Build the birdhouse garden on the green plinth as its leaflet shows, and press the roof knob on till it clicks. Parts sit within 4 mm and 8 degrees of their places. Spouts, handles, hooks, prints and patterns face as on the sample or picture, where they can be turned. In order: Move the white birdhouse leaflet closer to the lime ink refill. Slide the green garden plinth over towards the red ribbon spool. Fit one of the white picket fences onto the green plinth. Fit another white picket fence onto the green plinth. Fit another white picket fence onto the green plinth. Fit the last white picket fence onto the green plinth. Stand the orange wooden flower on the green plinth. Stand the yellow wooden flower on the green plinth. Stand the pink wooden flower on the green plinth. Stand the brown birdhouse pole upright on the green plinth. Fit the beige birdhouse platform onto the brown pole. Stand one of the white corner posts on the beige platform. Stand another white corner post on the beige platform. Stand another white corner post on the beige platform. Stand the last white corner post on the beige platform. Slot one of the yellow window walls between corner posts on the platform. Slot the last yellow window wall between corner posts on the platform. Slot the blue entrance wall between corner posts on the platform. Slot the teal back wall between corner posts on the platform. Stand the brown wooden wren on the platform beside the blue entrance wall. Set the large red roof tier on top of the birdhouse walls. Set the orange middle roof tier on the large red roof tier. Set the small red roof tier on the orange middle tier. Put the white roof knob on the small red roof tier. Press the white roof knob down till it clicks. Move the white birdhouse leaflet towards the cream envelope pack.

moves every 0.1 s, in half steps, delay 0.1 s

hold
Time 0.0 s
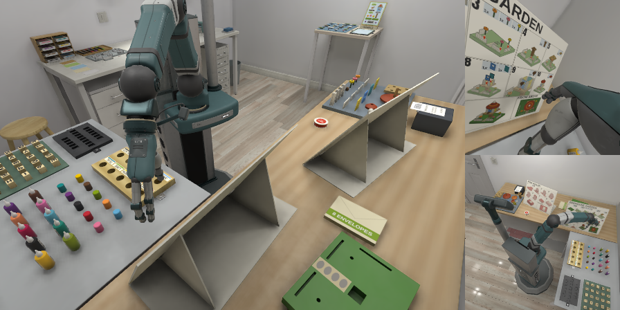C538 R456599343499600500499500400096t515488623i524605624m506606625e454524457

hold
Ri501500500
Ri502500500m501500500
Rm502500500
Rm502500500
hold
Ri501500500
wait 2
R500498500
R500494500e500494500
R500486500e500486500
R500478500e500478500
R500472500e500470500
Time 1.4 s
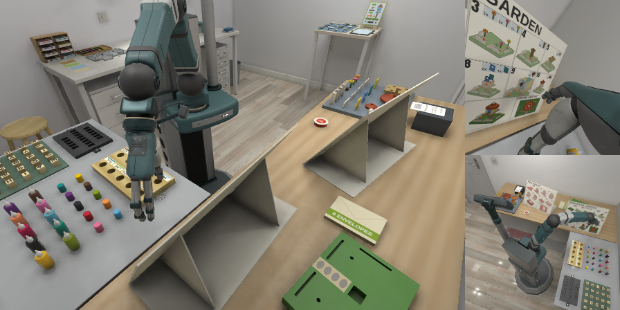C538 R456597343499600500499500400096t515488623i524605624m506606625e454521457

R500466500e500464500
R500460500e500460500
R500454500e500458500
R500448500e500456503
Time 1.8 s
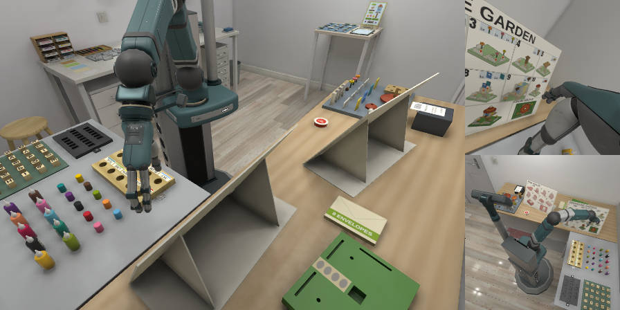C538 R456589343499600500499500400096t515488623i524605624m506606625e454513457

R500448500e500456503
R500456500e500458500
R500458500e500458500
R500458500e500458500
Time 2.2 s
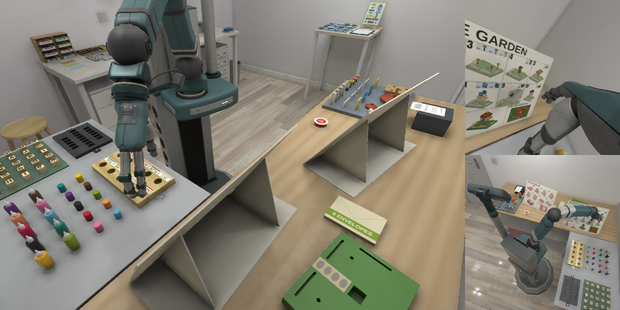C538 R456579343499600500499500400096t515488623i524605624m506606625e454504458

R500456500e500458500
R500460500e500458500
R500460500e500458500
R500460500e500458500
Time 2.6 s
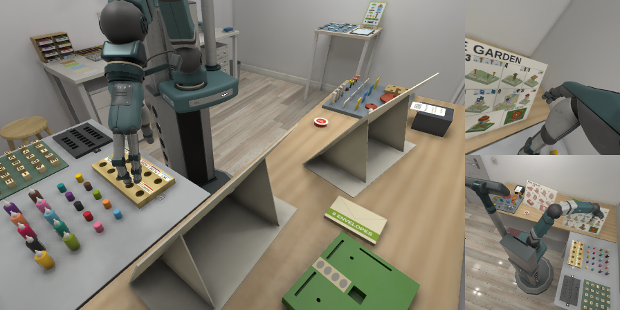C538 R456570343499600500499500400096t515488623i524605624m506606625e454495458

R500458500e500458500
R500458500e500458500
R500460500e500458500
R500456500e500458500
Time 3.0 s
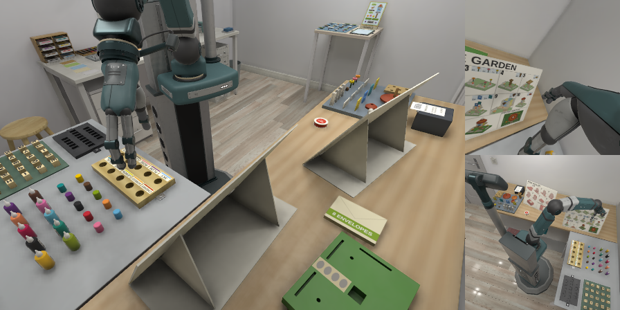C538 R456561343499600500499500400096t515488623i524605624m506606625e454486458

R500458500e500458500
R500458500e500458500
R500460500e500458500
R500458500e500458500
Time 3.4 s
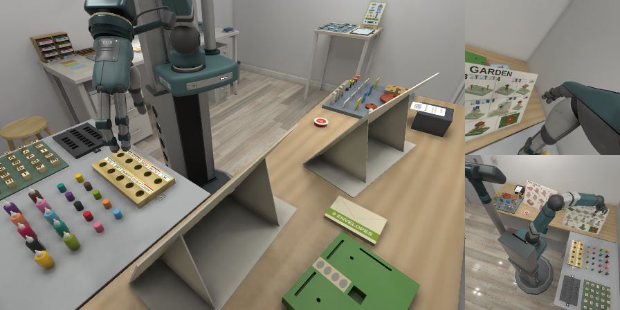C538 R456552343499600500499500400096t515488623i524605624m506606625e454477458

R500458500e500458500
R500458500e500458500
R500460500e500458500
R500458500e500458500
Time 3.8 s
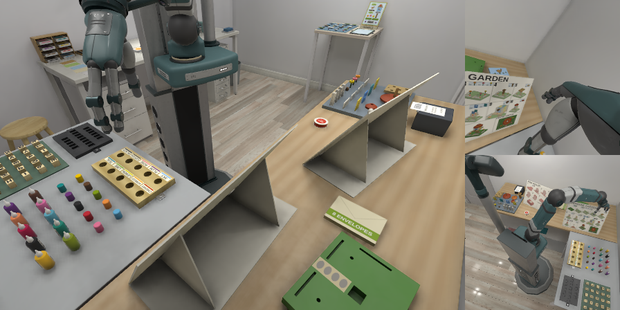C538 R456543343499600500499500400096t515488623i524605624m506606625e454468458

R500458500e500458500
R500456500e500458500
R500458500e500458500
R500458500e500458500
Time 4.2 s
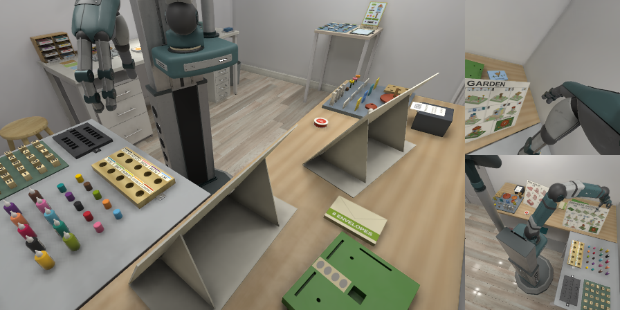C538 R456534343499600500499500400096t515488623i524605624m506606625e454459458

R500458500e500458500
R500458500e500458500
R500460500e500458500
R500458500e500458500
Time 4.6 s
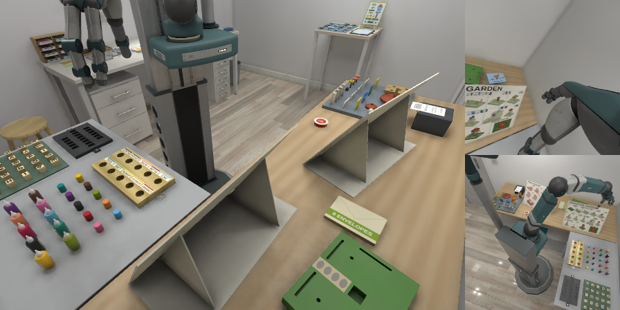C538 R456525343499600500499500400096t515488623i524605624m506606625e454450458

R500458500e500458500
R500458500e500458500
R500458500e500458500
R500458500e500458500
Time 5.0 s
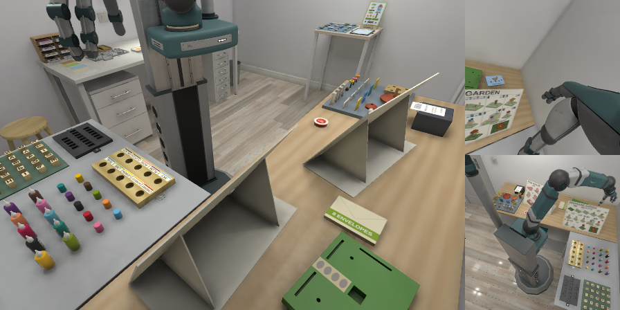C538 R456516343499600500499500400096t515488623i524605624m506606625e454441458

R500460500e500458500
R500462500e500458500
R500466500e499458498
R500472500e500462497
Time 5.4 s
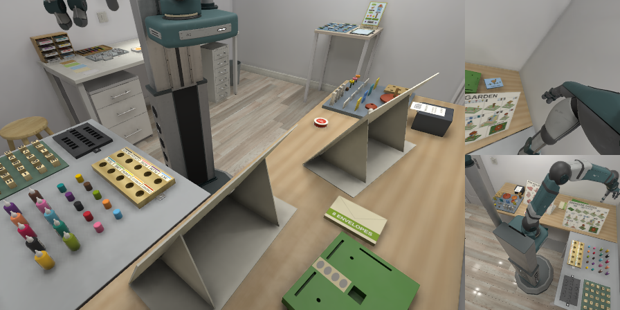C538 R456508343499600500499500400096t515488623i524605624m506606625e454432457

R500480500e500474500
R500486500e500486500
hold
hold
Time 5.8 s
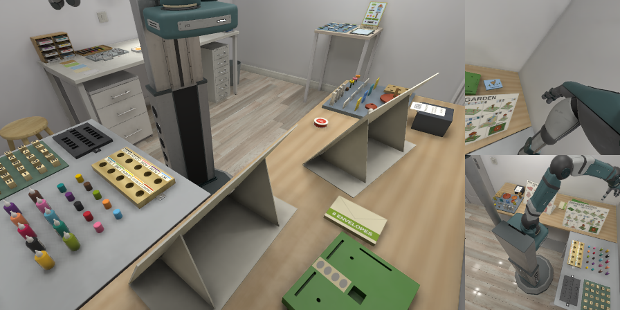C538 R456504343499600500499500400096t515488623i524605624m506606625e454429457

hold
R516502508504494502500t500509501i500487501m500491500
R533506515508488504500t500511501i500485501m500488500
R553510525512482506500t500514501i500487500m500488500
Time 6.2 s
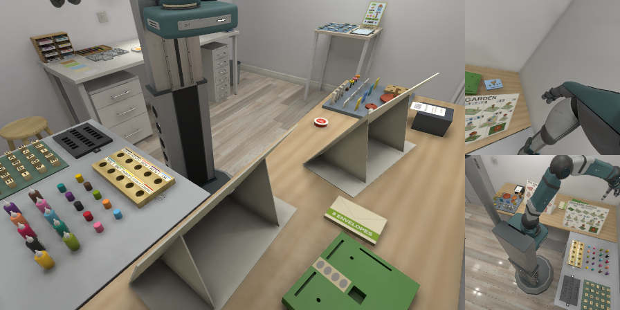C538 R458505344498600502502502400092t515493624i524598626m506602625e455429457

R568514532513476508500t500512500i500489500m500488500
R577520538516472508500t500512500i500488500m500488500
R581526540517470510500t500512500i500488500m500488500
R582530541517468510500t500512500i500488500m500488500
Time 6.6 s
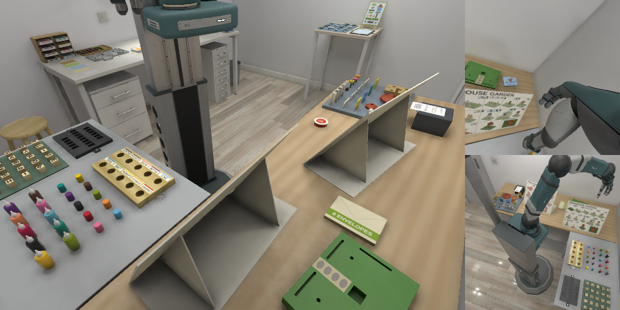C538 R471508351491599511519513403061t515508624i524582626m506586625e459429457

R584534543517468510500t500511500i500490500m500488500
R584538543519468509500t500510500i500495500m500489500
R582542541517468510500t500503500i500496500m500495500
R581548540517468510500t500503500m500496500
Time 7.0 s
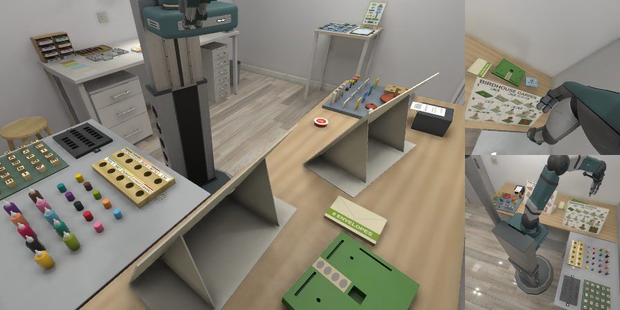C538 R488516361480596520540527412036t515521625i524572625m506572625e465430455

R581552540516468508500
R581558540514468509500t501513497i499493498m500493498
R580560538514468509500t500505499i500498499m500497499
R580566538514468509500t500499500i500502500m500501500
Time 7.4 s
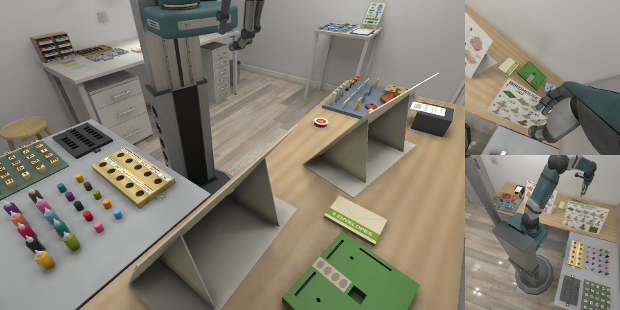C538 R504527369468592524557539428025t516527623i523567625m506567625e474435451

R580570538514468509500t499495501
R577572538514468509500
R574572537514468509500
R566568533511472509500
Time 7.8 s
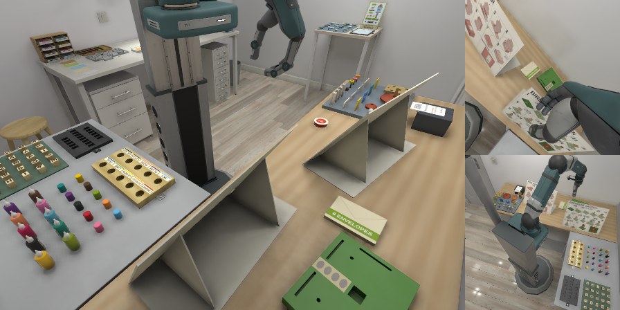C538 R519542377456586525569551448031t515524624i524570625m506569625e485444445

R554558530509476506500
R538542522506484505500
R526528516505488504500
R513514508
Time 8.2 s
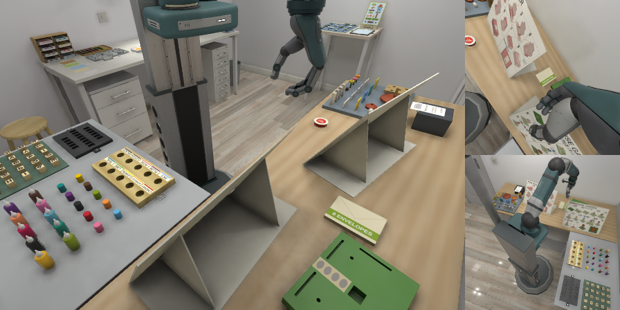C538 R530553382448582523573557463031t515524624i524570625m506570625e492451442

hold
hold
hold
R500500500
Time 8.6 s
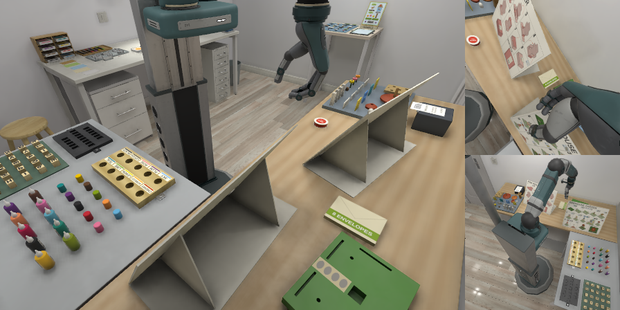C538 R530554383447582523574558465031t515524624i524570625m506570625e492451442

hold
B500500494
B500500484
B500500470
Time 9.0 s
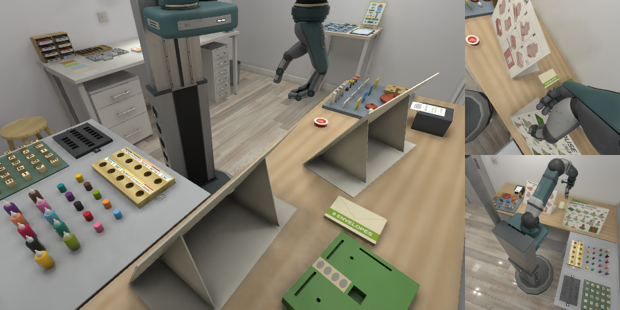C538 R528554382448582524573558463031t515524624i524570625m506570625e491451441

B500500459
R498500497 B500500449
B500500440
R497500500 B500500432
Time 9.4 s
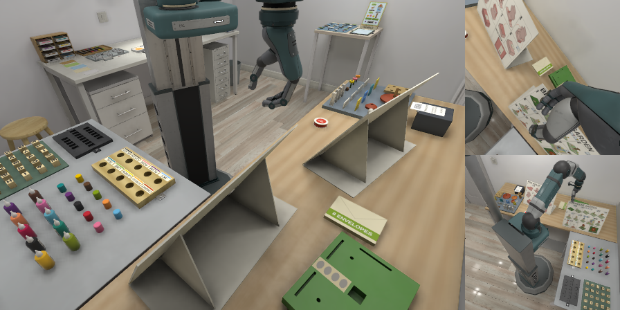C538 R509554371451582531567558453031t515524624i524570625m506570625e481451436

B500500427
B500500423
B500500421
B500500420
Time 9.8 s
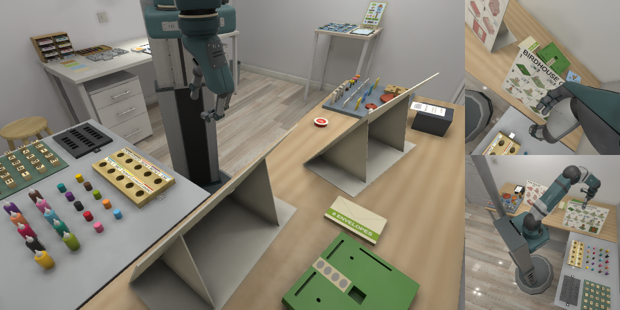C538 R476554361460582541555558439031t515524624i524570625m506570625e463451430

B500500422
B500500425
B500500430
B500500437
